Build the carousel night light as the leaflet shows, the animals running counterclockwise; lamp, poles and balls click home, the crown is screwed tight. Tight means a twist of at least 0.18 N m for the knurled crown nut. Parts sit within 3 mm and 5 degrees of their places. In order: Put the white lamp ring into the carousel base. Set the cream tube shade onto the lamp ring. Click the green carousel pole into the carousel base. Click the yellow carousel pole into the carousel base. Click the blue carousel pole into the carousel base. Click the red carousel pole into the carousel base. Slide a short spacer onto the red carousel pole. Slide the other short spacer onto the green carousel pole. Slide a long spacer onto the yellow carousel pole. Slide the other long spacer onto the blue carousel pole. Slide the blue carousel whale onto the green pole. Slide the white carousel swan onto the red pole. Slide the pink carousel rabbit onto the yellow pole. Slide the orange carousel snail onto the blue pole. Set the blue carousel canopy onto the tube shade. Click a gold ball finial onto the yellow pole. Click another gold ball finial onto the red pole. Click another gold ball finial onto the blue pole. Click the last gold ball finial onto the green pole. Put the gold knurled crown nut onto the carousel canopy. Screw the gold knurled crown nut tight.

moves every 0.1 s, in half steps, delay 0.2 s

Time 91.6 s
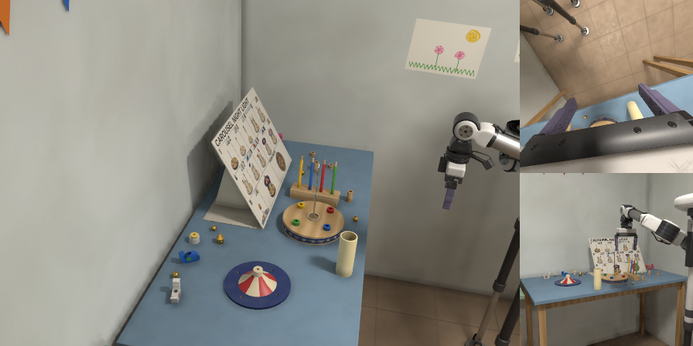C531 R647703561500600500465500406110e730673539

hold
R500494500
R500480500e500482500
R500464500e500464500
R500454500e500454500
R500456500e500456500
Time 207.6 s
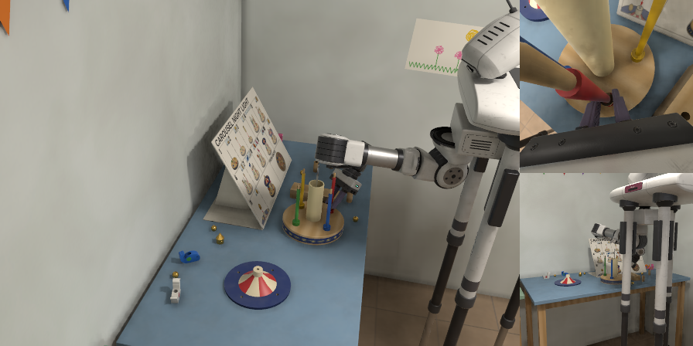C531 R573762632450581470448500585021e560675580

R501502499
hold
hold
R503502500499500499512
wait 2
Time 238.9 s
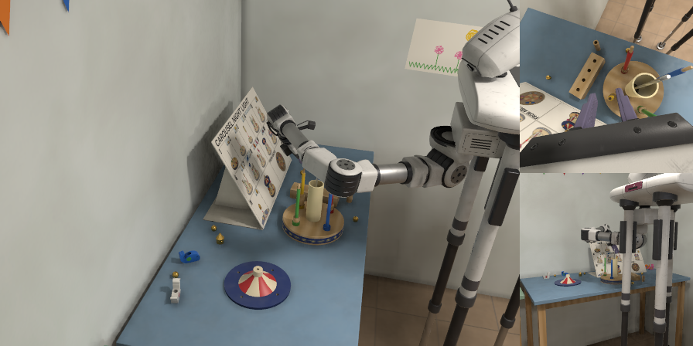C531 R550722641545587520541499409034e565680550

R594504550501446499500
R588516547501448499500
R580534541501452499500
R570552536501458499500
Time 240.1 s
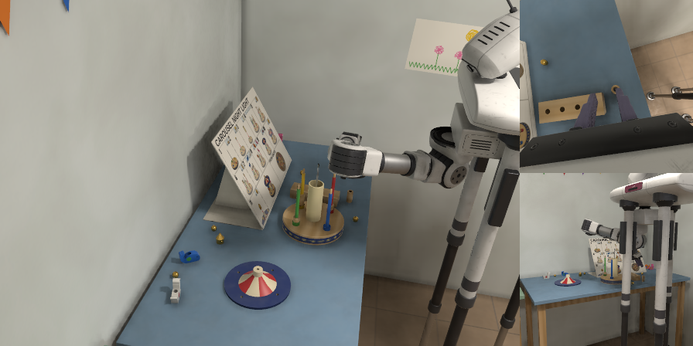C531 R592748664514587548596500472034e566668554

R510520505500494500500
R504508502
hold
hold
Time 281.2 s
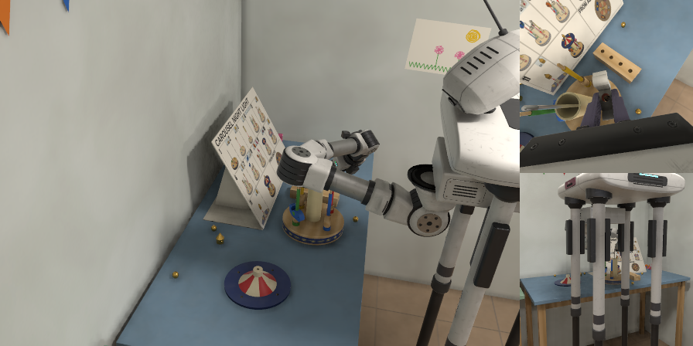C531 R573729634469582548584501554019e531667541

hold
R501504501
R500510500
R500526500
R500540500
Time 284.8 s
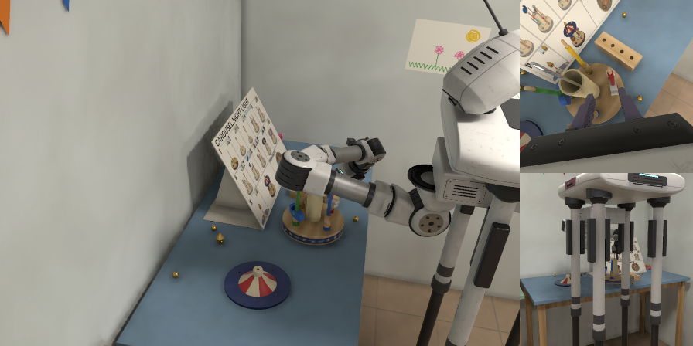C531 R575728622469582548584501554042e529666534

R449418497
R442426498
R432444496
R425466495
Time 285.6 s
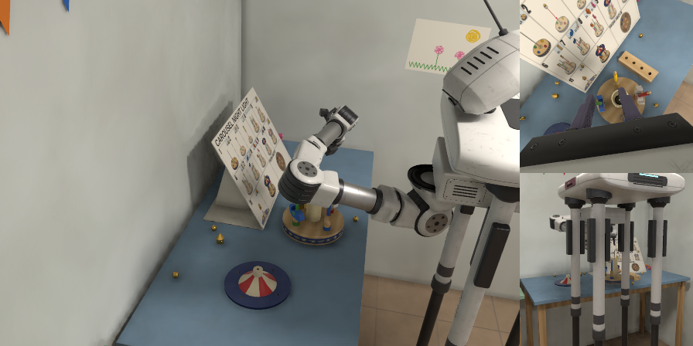C531 R551703620469582548584501554042e531661511

R441522497
R456518496
R475510499
R487504498
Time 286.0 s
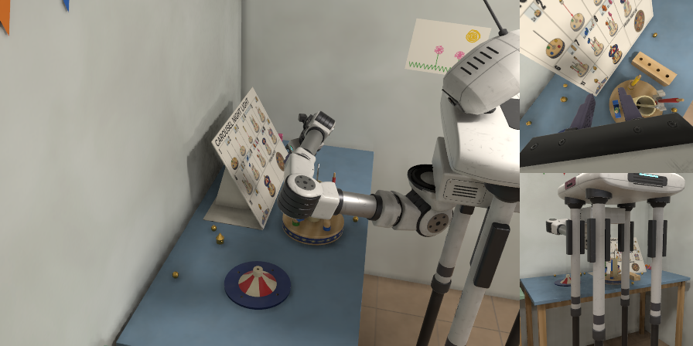C531 R533708619469582548584501554042e530667504

hold
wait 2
B500499500
B500497500
B500494500
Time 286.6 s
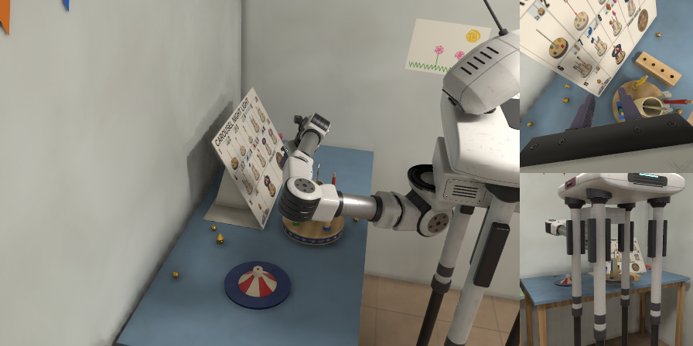C531 R530709618469582548584501554042e530668503

B500492500
B500489500
B500486500
B500483500
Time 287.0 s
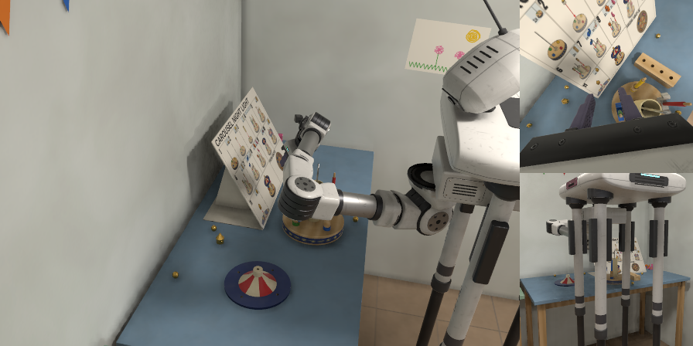C531 R531709621469582548584501554042e530668505

B500480500
B500478500
B500476500
B500473500
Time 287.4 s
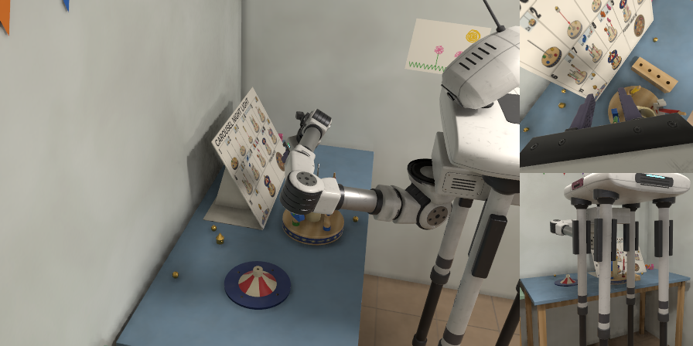C531 R532709626469582548584501554042e532668512

B500471500
B500469500
B500467500
B500464500
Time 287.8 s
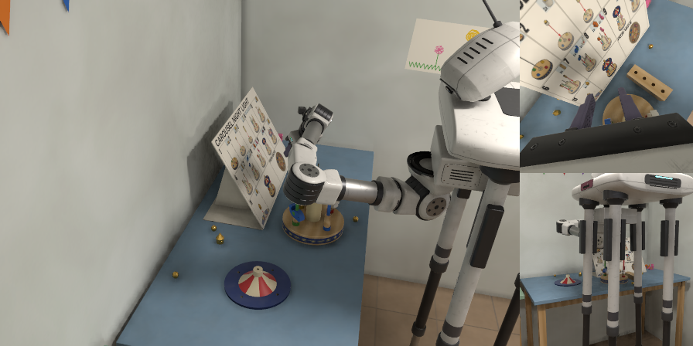C531 R535709637469582548584501554042e535668523

B500462500
B500461500
B500460500
B500459500
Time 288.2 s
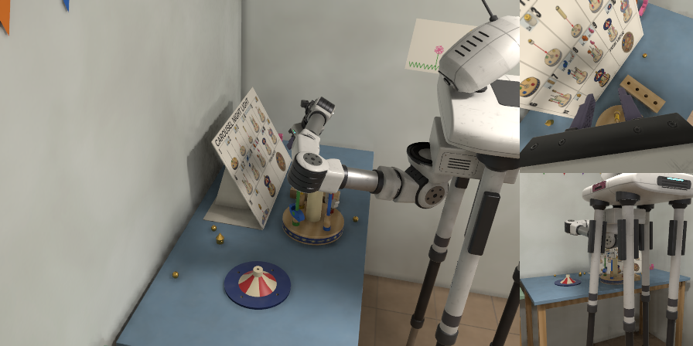C531 R538709651469582548584501554042e538668537

B500457500
B500456500
B500455500
B500455500
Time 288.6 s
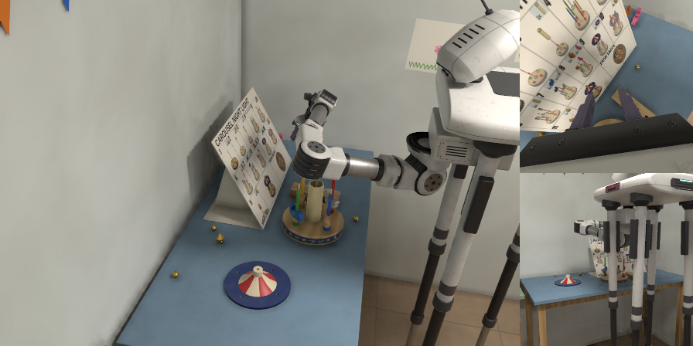C531 R543709670469582548584501554042e542668555

B500454500
B500454500
B500453500
B500454500
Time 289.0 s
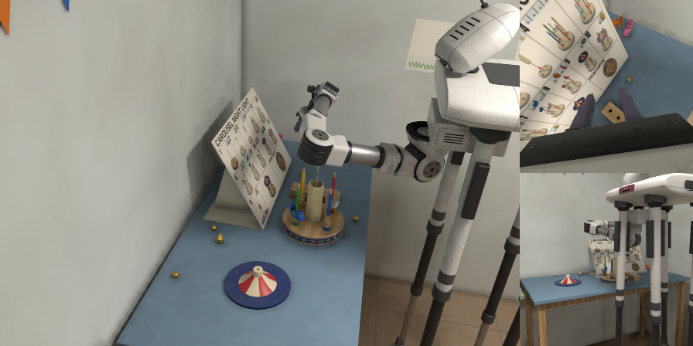C531 R547709689469582548584501554042e547668574

B500454500
B500455500
B500455500
B500456500
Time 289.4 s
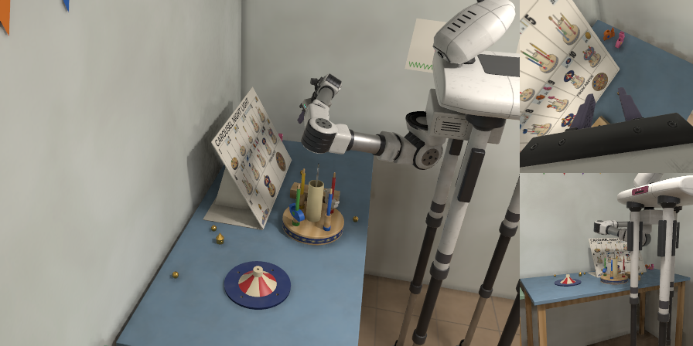C531 R552709709469582548584501554042e551668593

B500456500
B500458500
B500459501
B500461501
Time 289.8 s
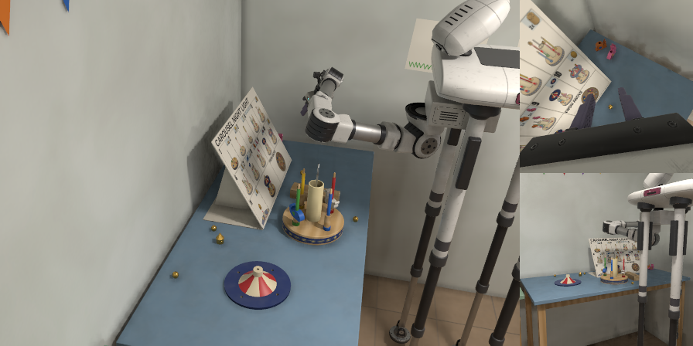C531 R556709727469582548584501554042e556668612

B500462500
B500464499
B500466500
B500468500
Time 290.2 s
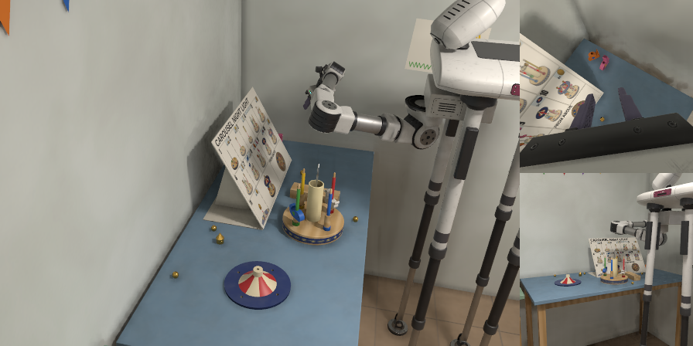C531 R560709744469582548584501554042e560668628

B500470500
B500472500
B500475500
B500477500
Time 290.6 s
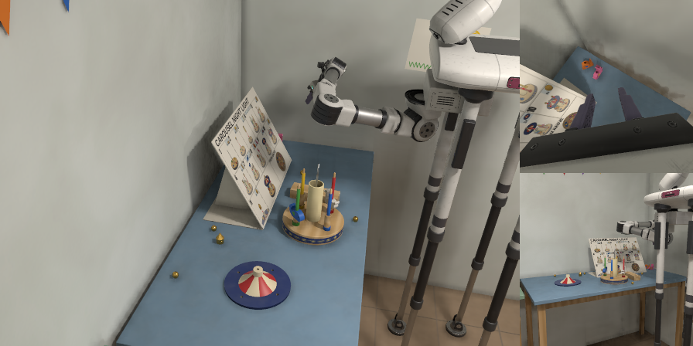C531 R563709757469582548584501554042e563668642

B500480500
B500482500
B500485500
B500488500
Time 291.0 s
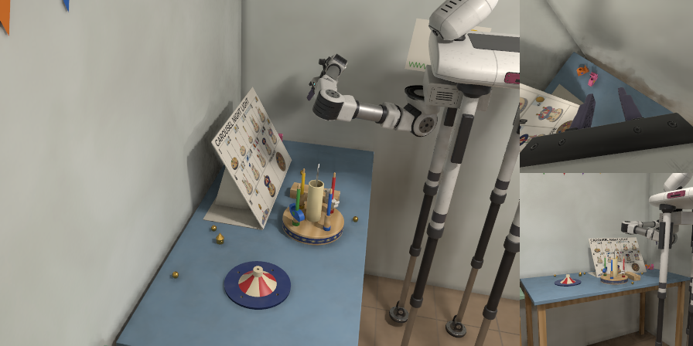C531 R566709767469582548584501554042e565668651

B500491500
B500494500
B500496500
hold
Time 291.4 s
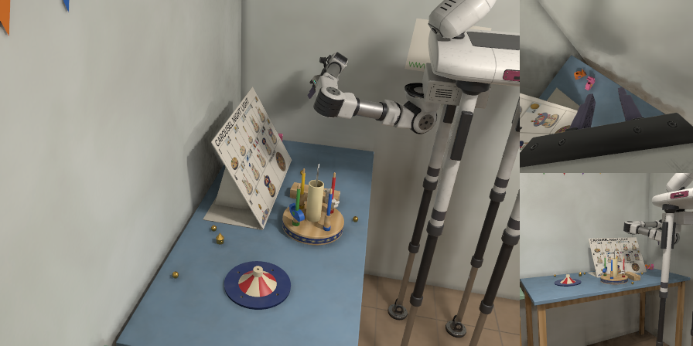C531 R567709773469582548584501554042e567668657

hold
hold
R499502501
R496506501499502499500
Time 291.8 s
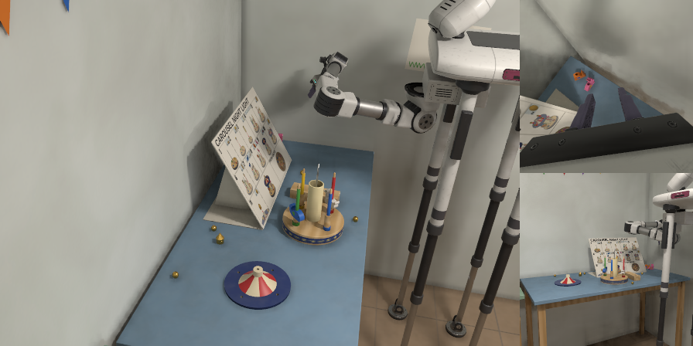C531 R567709774469582548584501554042e567668658

R490514504496508498500
R481524506493512498500
R468542512490520495500
R457558518486528494500
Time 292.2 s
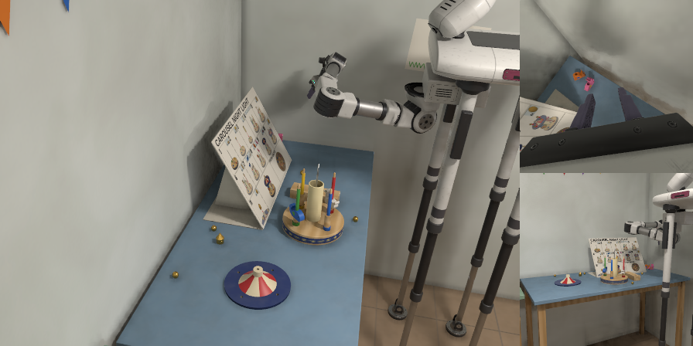C531 R566711774470583547586501552042e567669658

R449568519483532493500
R446572521481534493500
R445572520480534496500
R444572518480536496500
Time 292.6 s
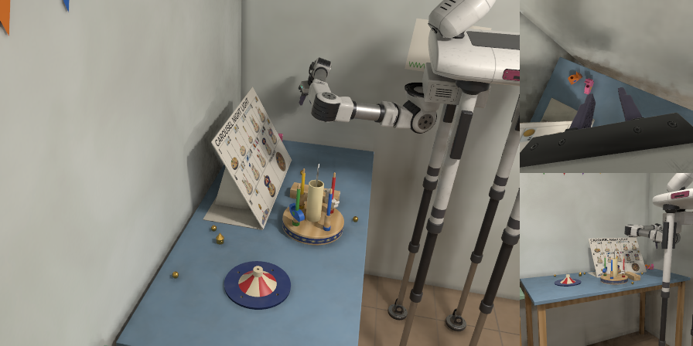C531 R558722777483589543594502535042e565676662

R442574517480536496500
R442572520480534499500
R445568517482532500500
R450562516483530502500
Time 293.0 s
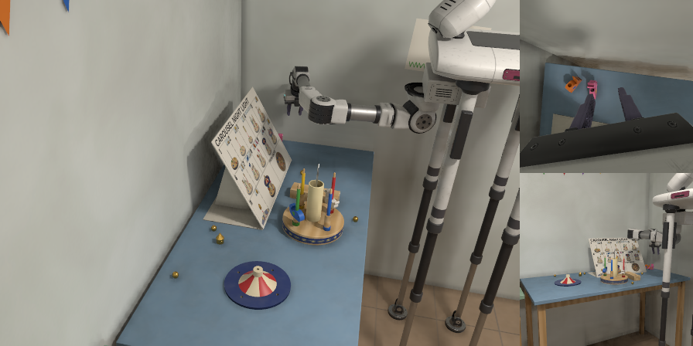C531 R547736781495594533599501512042e563684674

R460548512486524502500
R475532509490516501500
R486516505496508501500
R493506501499504501500
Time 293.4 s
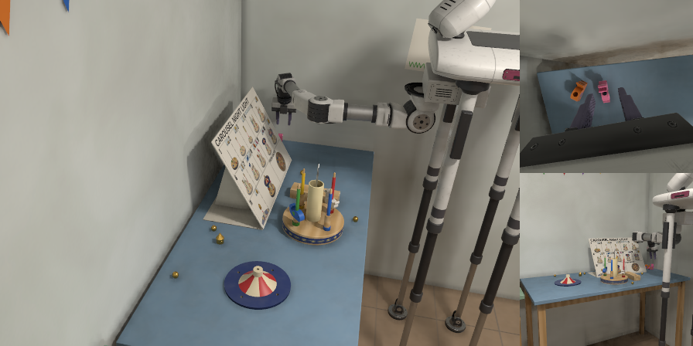C531 R535751784503598519599500487042e564689688

R497502500
hold
hold
hold
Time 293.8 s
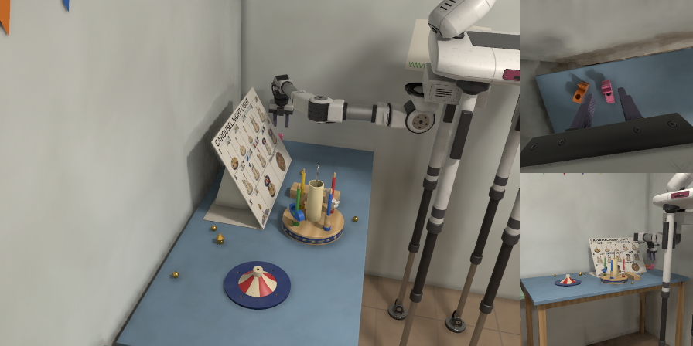C531 R533753785503598517598500483042e564690691

hold
R500502500
R499508501
R499522501
R497536500
R499546499
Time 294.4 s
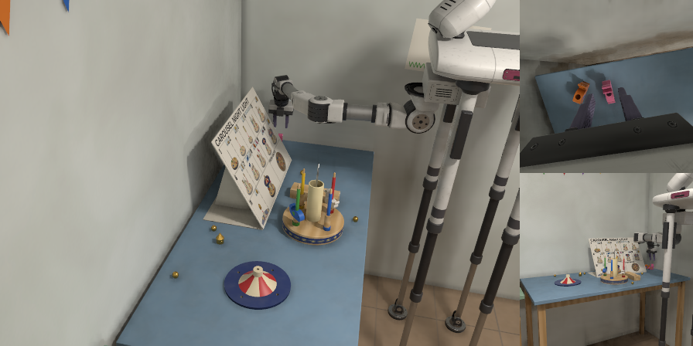C531 R533755785503598517598500483042e564690691

R500548500
R500544500
R500538500
R500528500
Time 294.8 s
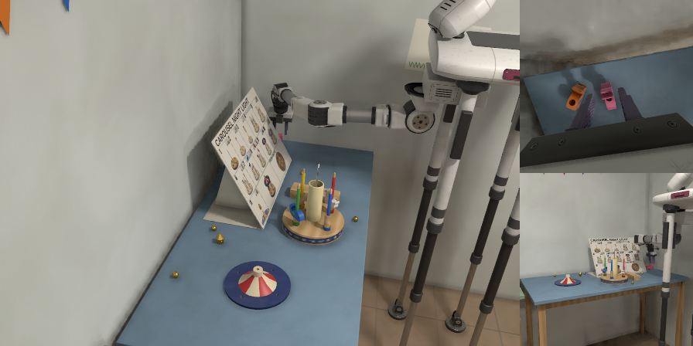C531 R533764785503598517598500483042e565695692

R500520500
R500512500
R500506500
hold
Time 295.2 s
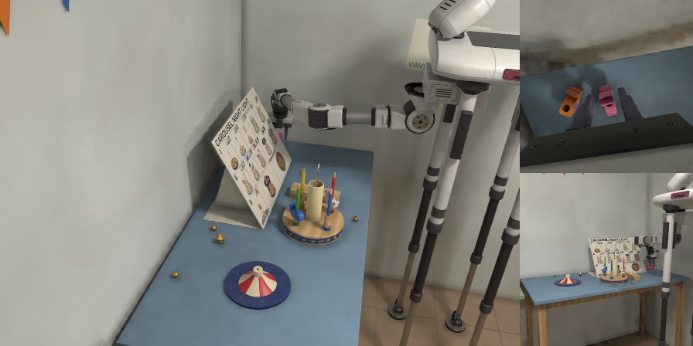C531 R533770785503598517599500483042e565698693

R500500500500498500460
R500500500500498500460
R500500500500500500460
hold
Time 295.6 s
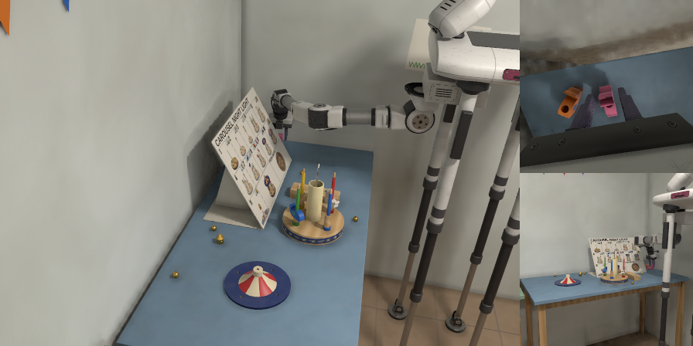C531 R533770785503598517599500483042e565698693

hold
R500498500500500500471
hold
hold
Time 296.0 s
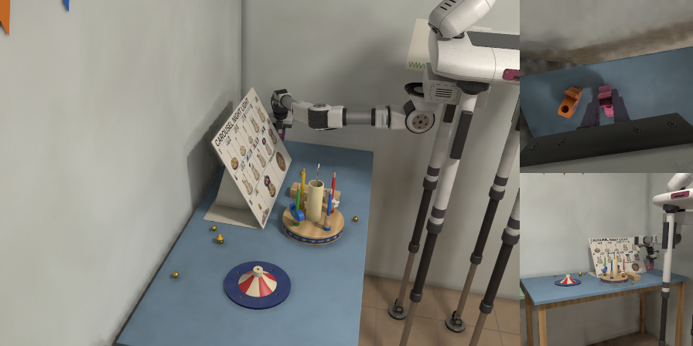C531 R533770785503598517599500483019e565698693

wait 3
R500498500
R500492500
R502486496500498500500
R506476486500494500500
R513468475500488500500
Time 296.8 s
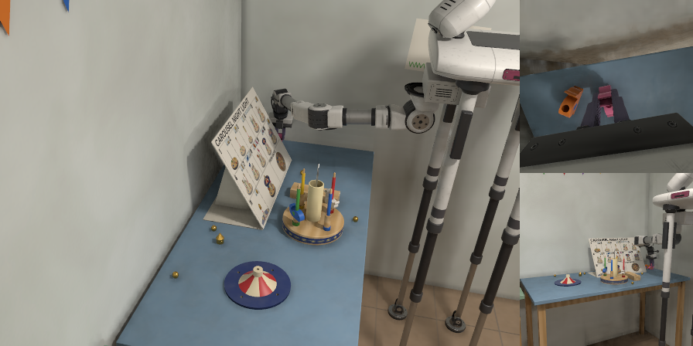C531 R533769785503598517599500483019e565698693

R524464457500480500500
R533462441500472500500
R538466428499466499500
R540468421499464499500
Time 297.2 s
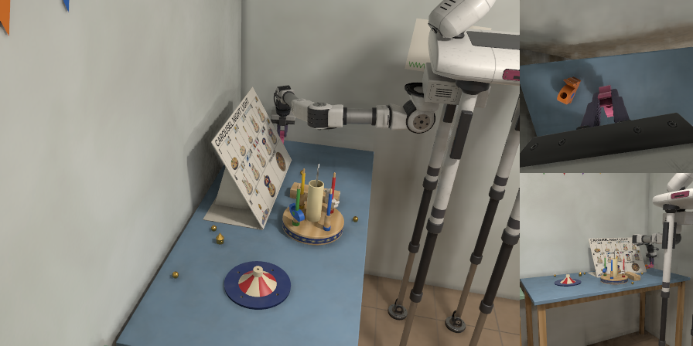C531 R535763780501598518600501492019e563694685

R541470414499460499500e505478407
R540468410500458497500
R537468410500458497500
R535470410499458499500
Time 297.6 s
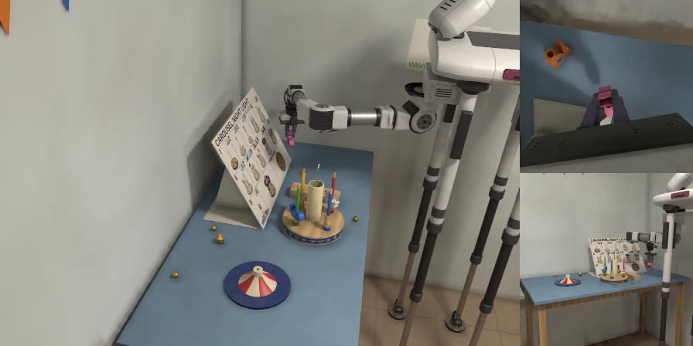C531 R544756763496598517598501519019e563688665

R532470407499458499500
R531466402499456499500
R528466400499454499500
R524466398499454499500
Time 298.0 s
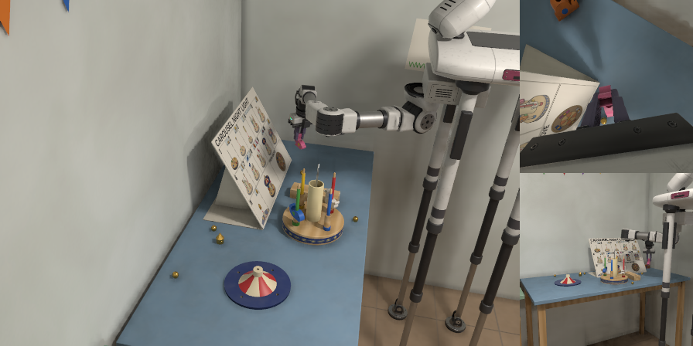C531 R552749744491598516588500548019e568682646

R521466401499456499500
R518468403499456499500
R512468400499456499500e562482423
R508466396499454499500
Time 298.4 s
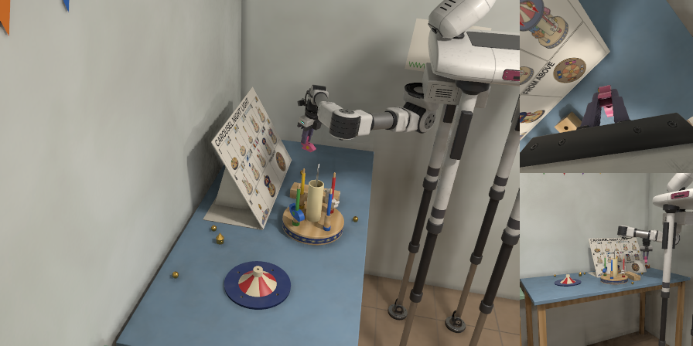C531 R557742722486598512567500574019e578675627

R507466394499454499500
R504466394499454499500
R501466400500456500500
R497468404500458500500
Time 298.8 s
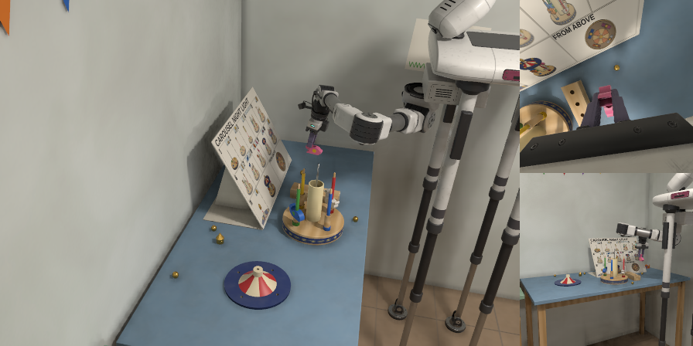C531 R560735700484598507538500592019e593671610

R492468402499458499500
R490468399499456499500
R488468400500458500500
R487470404500460500500
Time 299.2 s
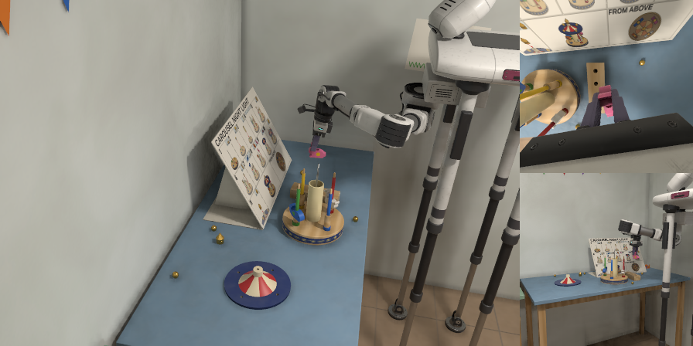C531 R560729682483598502511500599019e611667598

R484470404500458500500
R480470403499458499500
R478470407497460500500
R480474415499466501500e532494493
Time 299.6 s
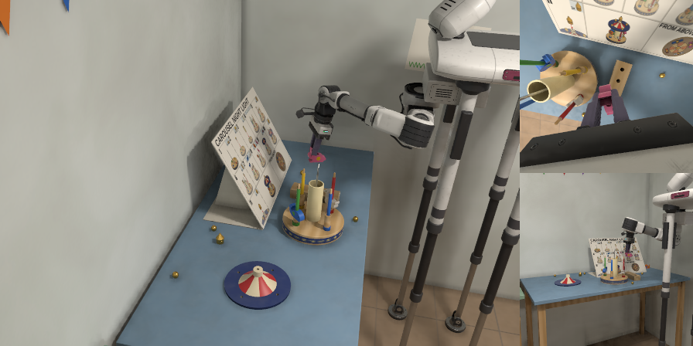C531 R557721658483599496476499597019e626664593

R485480435500474500500
R490486456500482500500
R494492476500488500500
R498496489
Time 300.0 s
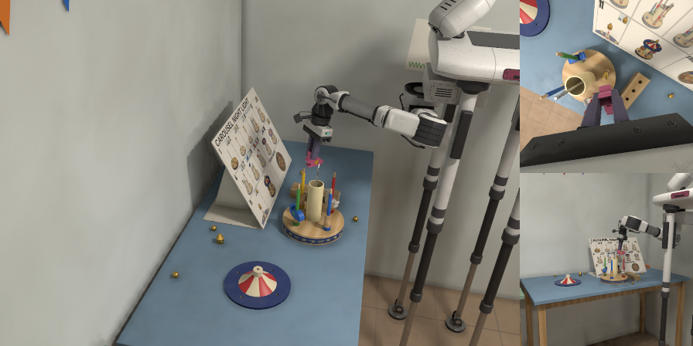C531 R553715640485599492452500588019e634663591

R499498496
R499500499
hold
hold
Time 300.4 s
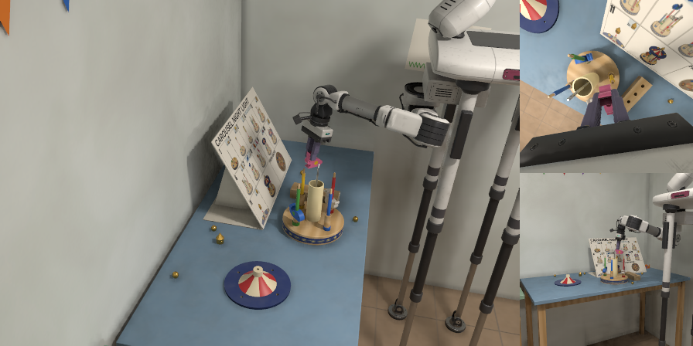C531 R552714637485599491447500585019e635662591

hold
R497500500
R492502500499500499500
R483504499
R475506499500500497500
R470506500500498497500
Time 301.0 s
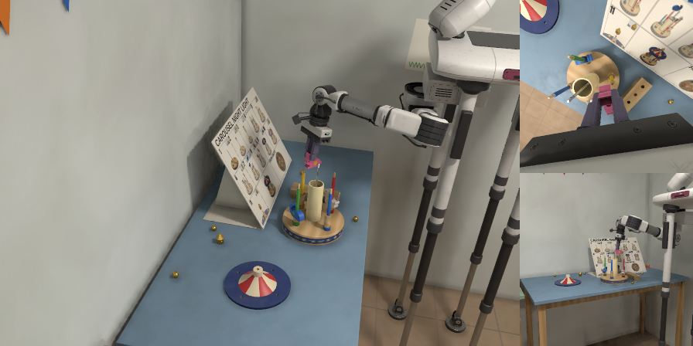C531 R551714637486599491447500585019e634662591

R473508500500498497500
R480508499500500497500
R489508499
R496510501
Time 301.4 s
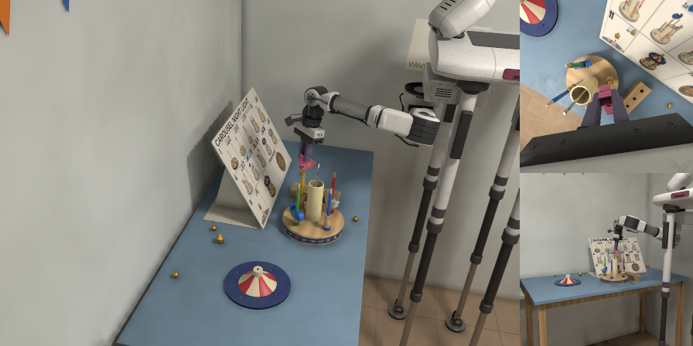C531 R546716636488599491447501585019e628662593

R500510500
R500512500
R499514499
R500518500
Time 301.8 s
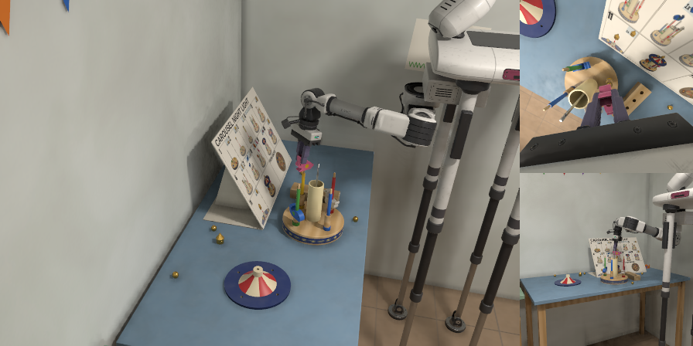C531 R544718636489599491447502585019e626663593

R500520500
R500520500
R500518500
R500514500
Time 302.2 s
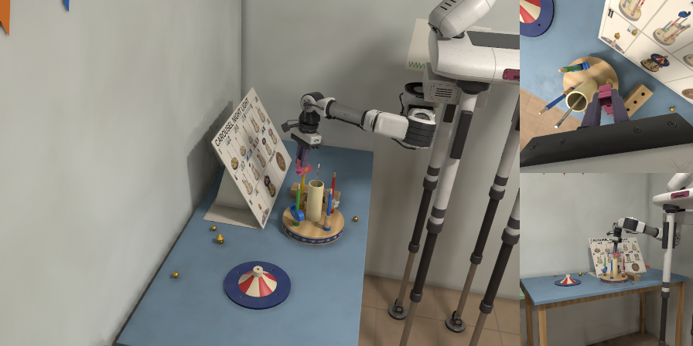C531 R544722636489599491447502585019e626665592

R500508500
hold
hold
hold
